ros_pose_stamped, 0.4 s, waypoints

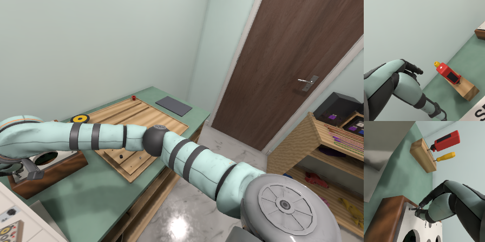R 609 121 114, 37 -4 -93, 25 97 5, 0, tips 12 30 104, 13 49 105, 5 37 60. L 480 453 317, 13 3 -99, -97 -20 -14, 61, tips 13 11 103, 13 -89 104, 5 -37 63. Base. Head -43 29. Camera 183 -60 528, 51 -60 -62, -66 -73 16
right_pose: {position: {x: 0.6086, y: 0.1212, z: 0.1141}, orientation: {x: 0.128, y: 0.974, z: 0.003, w: 0.189}}
right_gripper: {position: 0.0000}
right_thumb: {thumb_x: 0.0119, thumb_y: 0.0304, thumb_z: 0.1042}
right_index: {index_x: 0.0133, index_y: 0.0489, index_z: 0.1050}
right_middle: {middle_x: 0.0050, middle_y: 0.0366, middle_z: 0.0600}
left_pose: {position: {x: 0.4800, y: 0.4532, z: 0.3167}, orientation: {x: -0.774, y: 0.629, z: -0.044, w: 0.053}}
left_gripper: {position: 0.0610}
left_thumb: {thumb_x: 0.0129, thumb_y: 0.0107, thumb_z: 0.1032}
left_index: {index_x: 0.0130, index_y: -0.0889, index_z: 0.1039}
left_middle: {middle_x: 0.0050, middle_y: -0.0368, middle_z: 0.0628}
base: {forward: 0.0000, left: 0.0000, turn_left: 0.000}
head: {pan: -0.749, tilt: 0.501}

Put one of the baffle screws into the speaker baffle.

right_pose: {position: {x: 0.6081, y: 0.1218, z: 0.1079}, orientation: {x: 0.128, y: 0.974, z: 0.003, w: 0.189}}
right_gripper: {position: 0.0005}
right_thumb: {thumb_x: 0.0120, thumb_y: 0.0324, thumb_z: 0.1036}
right_index: {index_x: 0.0132, index_y: 0.0474, index_z: 0.1045}
right_middle: {middle_x: 0.0050, middle_y: 0.0364, middle_z: 0.0602}
left_pose: {position: {x: 0.4801, y: 0.4528, z: 0.3167}, orientation: {x: -0.774, y: 0.629, z: -0.044, w: 0.053}}
left_thumb: {thumb_x: 0.0127, thumb_y: 0.0108, thumb_z: 0.1034}
left_index: {index_x: 0.0137, index_y: -0.0887, index_z: 0.1041}
left_middle: {middle_x: 0.0055, middle_y: -0.0362, middle_z: 0.0629}
base: {forward: 0.0000, left: 0.0001, turn_left: 0.000}
head: {pan: -0.747, tilt: 0.501}
